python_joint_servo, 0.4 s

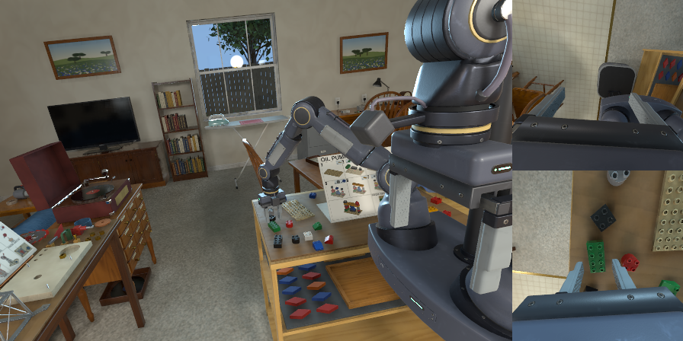R joints 28 43 -28 86 8 40 26, 386 -548 63, 0 0 -100, -98 -21 0, 48. L joints -1 -3 9 88 -19 98 8, 353 271 463, 0 0 -100, 0 -100 0, 110. Torso joints 577. Base. Camera 573 503 661, -12 -94 -33, -98 16 -11
right.servo_j([0.490, 0.743, -0.489, 1.496, 0.134, 0.705, 0.447])
right.gripper.move(0.048)
left.servo_j([-0.022, -0.044, 0.161, 1.540, -0.339, 1.704, 0.147])
left.gripper.move(0.110)
torso.move(0.577)
base.move(0.000, 0.000, 0.000)

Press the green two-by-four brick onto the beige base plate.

right.servo_j([0.525, 0.807, -0.466, 1.470, 0.150, 0.663, 0.428])
